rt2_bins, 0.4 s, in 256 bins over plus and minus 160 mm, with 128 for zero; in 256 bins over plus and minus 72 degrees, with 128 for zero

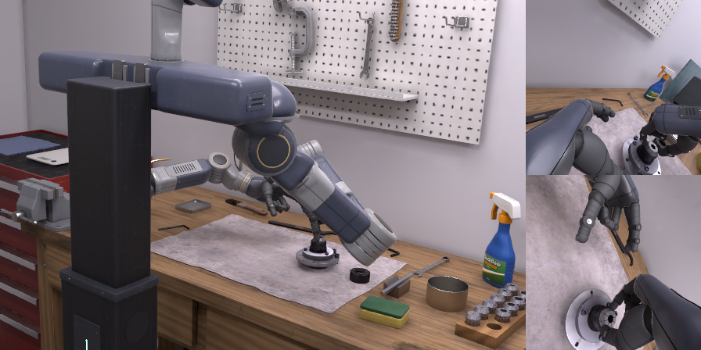R 486 -96 86, -4 -26 -96, 88 45 -15, 15, tips 15 26 124, 15 66 125, 7 45 63, -10 43 56, -22 42 51. L 524 21 118, -27 -84 -47, -95 30 0, 93, tips 15 7 124, 24 -101 125, 7 -101 125, -10 -40 66, -22 -39 59. Base. Camera -932 -956 677, 78 57 -26, 60 -80 4

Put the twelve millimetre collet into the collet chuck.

0 128 119 152 128 128 128 140 128 113 128 128 145 128 128 126 134 128 127 132 128 127 131 128 128 128 128 128 128 7 128 128 128 128 128 128 128 128 128 128 128 128 128 128 128 128 128 128
